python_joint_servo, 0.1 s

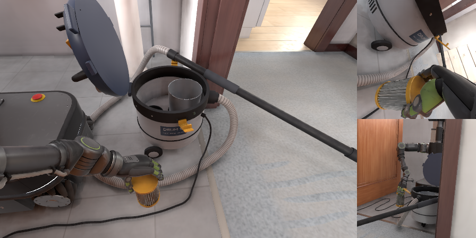R joints 95 53 32 106 -1 33 -94, 468 -191 180, 18 -29 -94, 86 50 1, 73, tips 16 4 114, 25 93 112, 6 93 115, -11 89 111, -29 88 95. Torso joints 238. Camera 522 -432 704, 11 68 -73, 99 -12 4
arm.servo_j([1.665, 0.928, 0.562, 1.851, -0.012, 0.584, -1.645])
arm.gripper.move(0.073)
arm.move_thumb(0.016, 0.004, 0.114)
arm.move_index(0.025, 0.093, 0.112)
arm.move_middle(0.006, 0.093, 0.115)
arm.move_ring(-0.011, 0.089, 0.111)
arm.move_little(-0.029, 0.088, 0.095)
torso.move(0.238)

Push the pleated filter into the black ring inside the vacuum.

arm.servo_j([1.841, 0.963, 0.468, 1.944, 0.048, 0.521, -1.749])
arm.gripper.move(0.058)
arm.move_thumb(0.018, 0.027, 0.114)
arm.move_index(0.024, 0.083, 0.114)
arm.move_middle(0.006, 0.087, 0.115)
arm.move_ring(-0.011, 0.087, 0.111)
arm.move_little(-0.029, 0.089, 0.095)
